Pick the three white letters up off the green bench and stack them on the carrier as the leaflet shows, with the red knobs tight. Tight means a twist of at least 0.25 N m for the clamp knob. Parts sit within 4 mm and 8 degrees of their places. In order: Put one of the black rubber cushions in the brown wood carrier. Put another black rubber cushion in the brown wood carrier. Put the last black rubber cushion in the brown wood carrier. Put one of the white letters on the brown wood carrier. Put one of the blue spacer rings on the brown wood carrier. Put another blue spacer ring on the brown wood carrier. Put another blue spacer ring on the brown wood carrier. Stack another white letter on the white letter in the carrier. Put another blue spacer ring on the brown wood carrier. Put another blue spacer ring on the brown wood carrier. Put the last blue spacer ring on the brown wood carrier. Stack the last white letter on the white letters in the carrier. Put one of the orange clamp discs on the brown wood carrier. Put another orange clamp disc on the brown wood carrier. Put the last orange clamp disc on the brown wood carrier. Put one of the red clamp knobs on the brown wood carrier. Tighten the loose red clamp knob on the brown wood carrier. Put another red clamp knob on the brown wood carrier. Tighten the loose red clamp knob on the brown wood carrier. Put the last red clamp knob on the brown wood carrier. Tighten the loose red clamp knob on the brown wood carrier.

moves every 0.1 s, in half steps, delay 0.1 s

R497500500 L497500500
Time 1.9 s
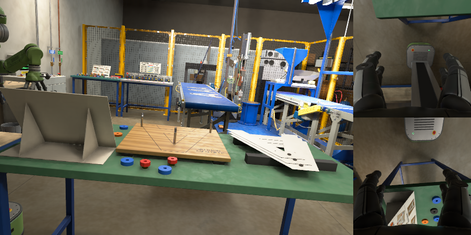C512 R292560516500600500509500600126t518426647i518574647m482574647r482426647e221525509 L299560588500600500491500400126t518574647i518426647m482426647r482574647e229524608

R497494500 L497494500
R499478502e500480500 L500478500e500480500
R500462500e500464500 L500462500e501464498
R498454499e500456500 L497454500e500456500
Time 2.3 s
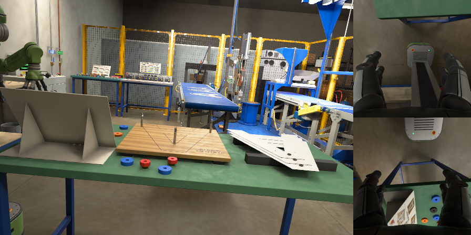C512 R292556516500600500509500600126t518426647i518574647m482574647r482426647e221523509 L299557588500600500491500400126t518574647i518426647m482426647r482574647e229522608

R497456500e500458500 L497456500e500458500
R497466500e500466500 L497466500e500464500
R497482500e500480500 L499482502e500480500
hold
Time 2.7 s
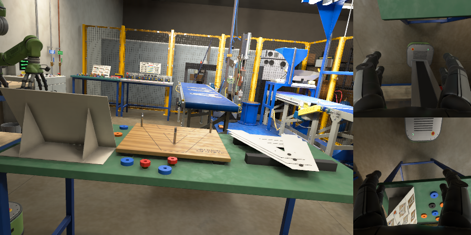C512 R292548516500600500509500600126t518426647i518574647m482574647r482426647e221514509 L299548588500600500491500400126t518574647i518426647m482426647r482574647e229513608

hold
R500498500 L498498499
hold
hold
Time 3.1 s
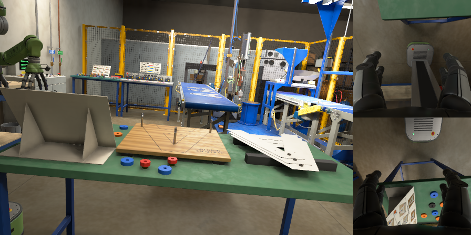C512 R292548516500600500509500600126t518426647i518574647m482574647r482426647e221513509 L299548588500600500491500400126t518574647i518426647m482426647r482574647e229512608

B500502498
B499507494
B499512490
B498518485
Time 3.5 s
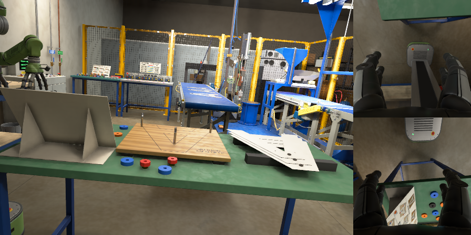C512 R292548516500600500510500599126t518426647i518574647m482574647r482426647e220513510 L299548588500600500490500401126t518574647i518426647m482426647r482574647e230512609

B498524480
B497530475
B497534471
B496539467
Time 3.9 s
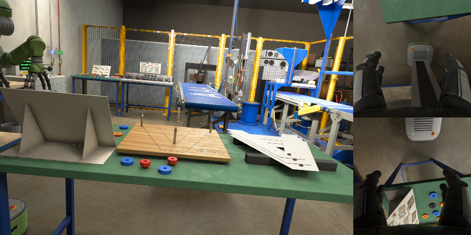C512 R289548522500600500516500599126t518426647i518574647m482574647r482426647e217513519 L301548593500600500484500401126t518574647i518426647m482426647r482574647e233512617

B497543464
B496548460
B496551457
B496555454
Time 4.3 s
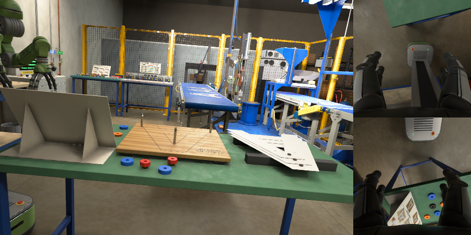C512 R284548534500600500529500596126t518426647i518574647m482574647r482426647e212513542 L305548603500600500471500404126t518574647i518426647m482426647r482574647e241512637

B496558451
B496561448
B496563447
B496565446
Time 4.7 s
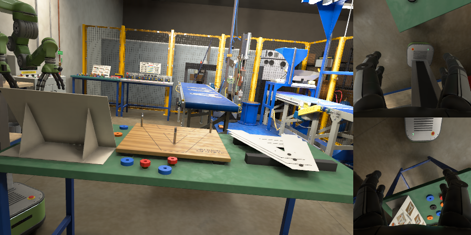C512 R280548547500600500542500591126t518426647i518574647m482574647r482426647e211513561 L310548612500600500458500409126t518574647i518426647m482426647r482574647e250512652

B496565445
B496566443
B496567443
B496567444
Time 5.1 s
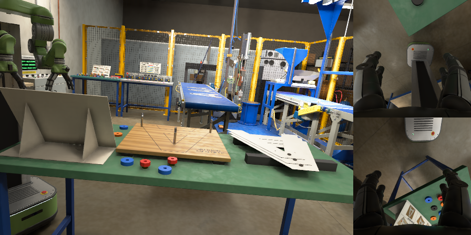C512 R279548563500600500556500583126t518426647i518574647m482574647r482426647e213513588 L320548622500600500444500417126t518574647i518426647m482426647r482574647e267512671

B496566444
B496565445
B496563447
B495562448
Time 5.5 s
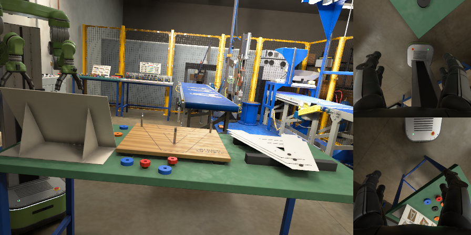C512 R280548579500600500569500572126t518426647i518574647m482574647r482426647e219513615 L330548631500600500431500428126t518574647i518426647m482426647r482574647e286512688

B496559450
B496555453
B496552456
B496549459
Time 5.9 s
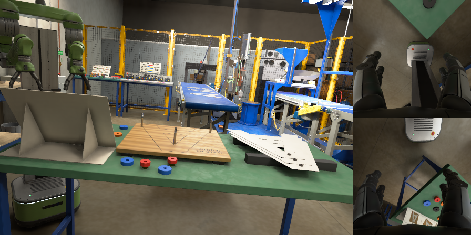C512 R283548594500600500579500561126t518426647i518574647m482574647r482426647e229513638 L341548637500600500421500439126t518574647i518426647m482426647r482574647e306512700

B497544463
B497539467
B497535470
B497530474
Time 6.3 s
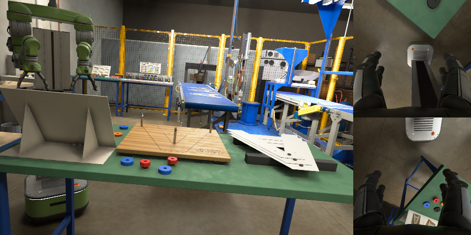C512 R287548603500600500585500552126t518426647i518574647m482574647r482426647e238513655 L349548641500600500415500448126t518574647i518426647m482426647r482574647e322512707

B497525479
B498520484
B499514488
B499508493
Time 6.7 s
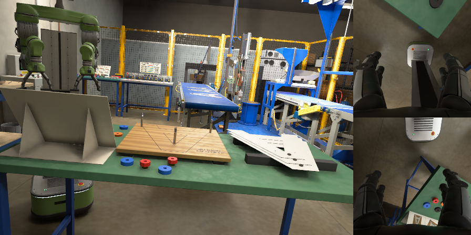C512 R290548609500600500588500547126t518426647i518574647m482574647r482426647e244513664 L354548642500600500412500453126t518574647i518426647m482426647r482574647e332512711

hold
hold
hold
hold
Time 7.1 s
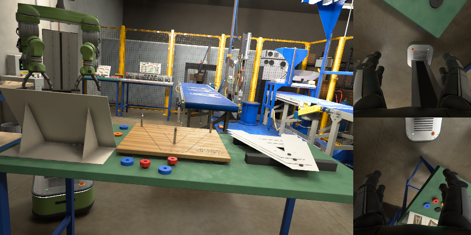C512 R290548609500600500589500546126t518426647i518574647m482574647r482426647e246513666 L354548642500600500411500454126t518574647i518426647m482426647r482574647e333512711

hold
hold
hold
B501505498
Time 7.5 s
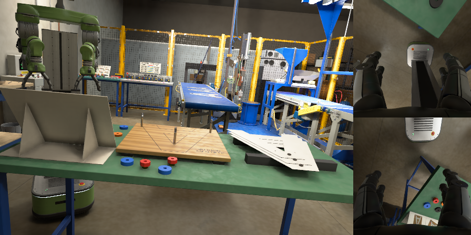C512 R290548609500600500589500546126t518426647i518574647m482574647r482426647e245513665 L354548642500600500411500454126t518574647i518426647m482426647r482574647e333512711

B504511494
B506518490
B508525486
B510532483
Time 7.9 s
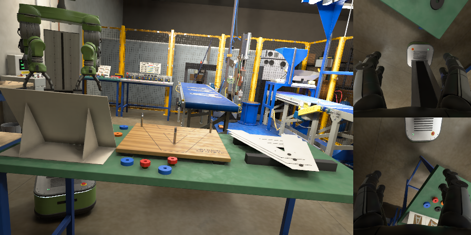C512 R292548610500600500590499544126t518426647i518574647m482574647r482426647e249513667 L357548641501600500410501456126t518574647i518426647m482426647r482574647e338512711

B513538480
B515543477
B517548474
B518552472
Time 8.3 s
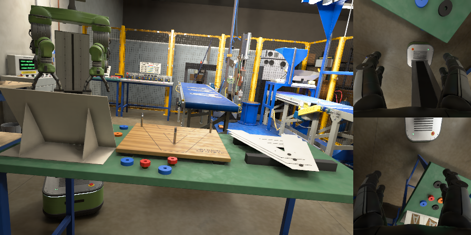C512 R307548612500600500593500537126t518426647i518574647m482574647r482426647e268513672 L374548639500600500407500463126t518574647i518426647m482426647r482574647e360512710

B519556470
B520559468
B521562466
B522563465
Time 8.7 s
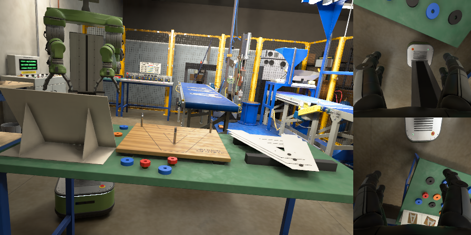C512 R322548613500600500595500530126t518426647i518574647m482574647r482426647e286513676 L391548634500600500405500470126t518574647i518426647m482426647r482574647e380512707

B523565465
B523565465
B523564465
B522562466
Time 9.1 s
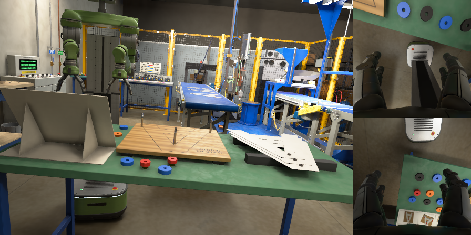C512 R342548613500600500598500519126t518426647i518574647m482574647r482426647e312513679 L413548627500600500402500481126t518574647i518426647m482426647r482574647e409512700

B521561467
B520558469
B519554471
B517550473
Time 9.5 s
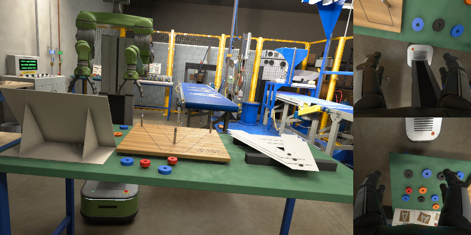C512 R360548611500600500600500510126t518426647i518574647m482574647r482426647e337513680 L432548618500600500400500490126t518574647i518426647m482426647r482574647e435512691

B515546475
B513540478
B512534482
B509528485
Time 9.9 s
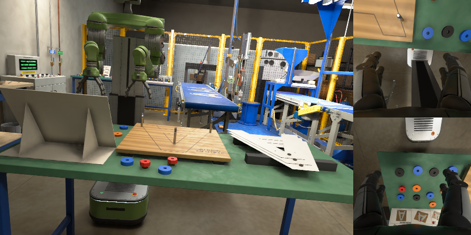C512 R373548608500600500600500503126t518426647i518574647m482574647r482426647e356513679 L445549610500600500400500497126t518574647i518426647m482426647r482574647e455512682

B507522488
B505515492
B503508496
hold
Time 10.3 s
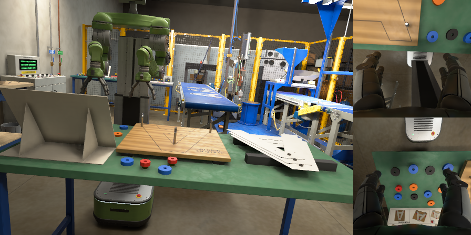C512 R379548606500600500600500499126t518426647i518574647m482574647r482426647e366513677 L451549606500600500400500501126t518574647i518426647m482426647r482574647e465512677

hold
hold
hold
hold
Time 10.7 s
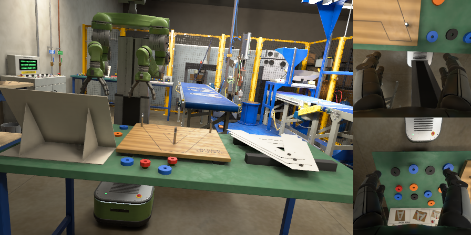C512 R378548607500600500600500499126t518426647i518574647m482574647r482426647e366513677 L450548606500600500400500501126t518574647i518426647m482426647r482574647e464512677

hold
hold
hold
hold
